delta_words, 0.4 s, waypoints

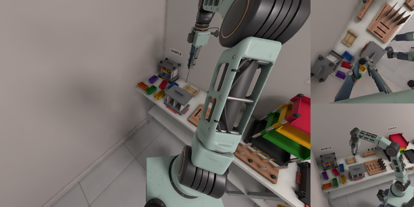R 220 344 585, 2 100 0, 12 0 -99, 23. Base. Camera 647, 0 78 63, 100 0 0

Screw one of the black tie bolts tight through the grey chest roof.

R left 51 up 6 away 7 ccw 45 tipleft 1 close 23 B500500500
